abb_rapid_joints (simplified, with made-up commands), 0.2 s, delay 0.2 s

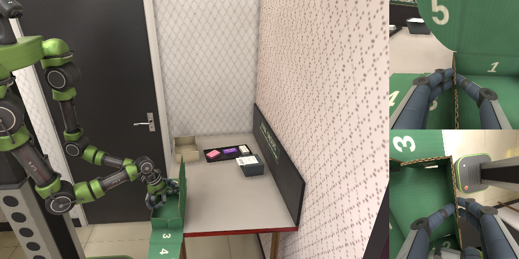R joints -28 5 94 -13 -76 -148, 461 -31 928, -24 2 -97, -97 7 24, 1, tips 0 -7 145, 12 11 147, -12 11 147. L joints -6 -12 83 87 -40 4, 549 101 911, 92 -10 -38, -10 -99 0, 0, tips 0 7 145, 12 -7 147, -12 -7 145. Torso joints 776. Base. Camera 693 -974 1797, -2 89 -45, 100 -1 -6
T_ROB_R: MoveAbsJ [-27.5,4.6,94.2,-13.5,-76.4,-148.0], v10, fine, tool0;
T_ROB_R: g_MoveTo 1.0;
T_ROB_R: Set_thumb [0.0,-7.0,144.8];
T_ROB_R: Set_index [11.5,10.9,147.4];
T_ROB_R: Set_middle [-11.5,11.4,147.5];
T_ROB_L: MoveAbsJ [-6.0,-11.9,82.6,86.9,-40.1,4.4], v10, fine, tool0;
T_ROB_L: g_MoveTo 0.0;
T_ROB_L: Set_thumb [0.0,6.9,144.9];
T_ROB_L: Set_index [11.5,-7.4,146.9];
T_ROB_L: Set_middle [-11.5,-6.7,145.5];
Set_torso [776.4];
Set_base [0.0,0.0,0.0];

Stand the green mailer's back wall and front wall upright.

T_ROB_R: MoveAbsJ [-24.7,4.9,99.1,-12.2,-82.1,-145.4], v150, fine, tool0;
T_ROB_R: g_MoveTo 38.4;
T_ROB_R: Set_thumb [0.0,-29.8,144.7];
T_ROB_R: Set_index [11.5,34.0,145.3];
T_ROB_R: Set_middle [-11.5,34.5,145.5];
T_ROB_L: MoveAbsJ [-6.1,-11.8,81.8,88.3,-39.9,2.1], v30, fine, tool0;
T_ROB_L: Set_thumb [0.0,-16.5,131.5];
T_ROB_L: Set_index [11.5,16.9,133.8];
T_ROB_L: Set_middle [-11.5,13.7,133.8];
Set_base [0.2,0.0,0.0];
